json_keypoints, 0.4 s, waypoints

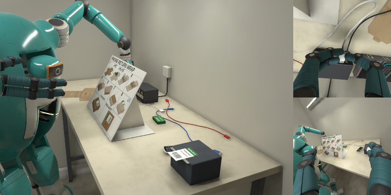R 364 -309 360, 26 96 -9, 92 -28 -27, 126, tips 0 -75 146, 12 74 147, -12 74 147. L 242 559 86, 7 9 -99, -74 67 1, 5, tips 0 14 130, 12 -4 131, -12 -13 131. Base. Camera 753 -762 497, -28 90 -32, 95 30 1
{"right": {"points": [332.8, -423.9, 371.5, 296.9, -288.4, 380.4, 431.5, -328.9, 340.4], "thumb": [0.0, -74.9, 145.6], "index": [11.5, 73.6, 146.7], "middle": [-11.5, 73.6, 146.7]}, "left": {"points": [233.5, 548.1, 205.5, 232.2, 567.3, 86.4, 251.0, 550.4, 86.1], "thumb": [0.0, 14.2, 130.3], "index": [11.5, -4.0, 131.0], "middle": [-11.5, -12.5, 131.4]}, "base": [0.0, 0.0, 0.000]}

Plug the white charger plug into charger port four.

{"right": {"points": [333.1, -424.1, 371.8, 297.3, -288.6, 380.6, 432.0, -329.1, 341.2]}, "left": {"points": [282.9, 502.0, 170.9, 281.2, 517.8, 51.5, 294.9, 503.2, 51.0], "thumb": [0.0, 6.8, 125.7], "index": [11.5, 1.9, 127.5], "middle": [-11.5, -5.7, 128.0]}, "base": [-0.3, 0.5, 0.000]}
